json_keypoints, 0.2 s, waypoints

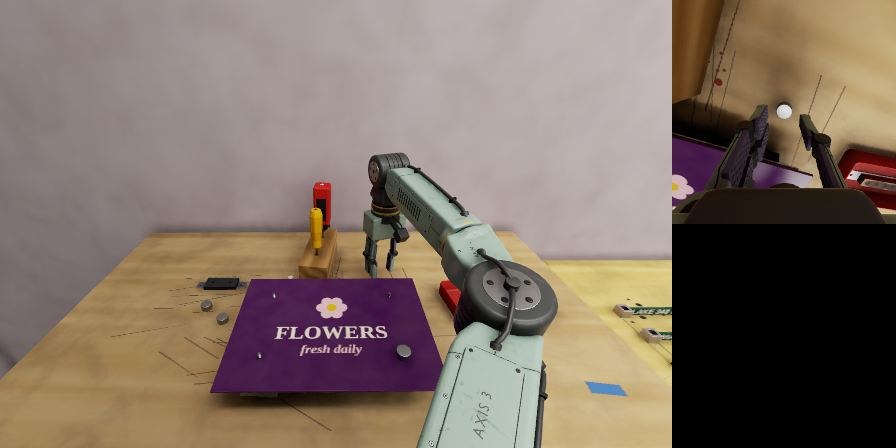R 864 -120 58, -1 0 -100, 35 -94 -1, 40. Base. Camera 247 -1 513, 88 -1 -48, -1 -100 0
{"arm": {"points": [864.8, -120.3, 178.1, 853.1, -92.0, 58.3, 874.0, -148.3, 58.0]}, "base": [0.0, 0.0, 0.000]}

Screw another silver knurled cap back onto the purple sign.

{"arm": {"points": [864.1, -120.0, 170.4, 853.3, -91.8, 50.5, 874.1, -148.1, 50.4]}, "base": [0.2, 0.0, 0.000]}
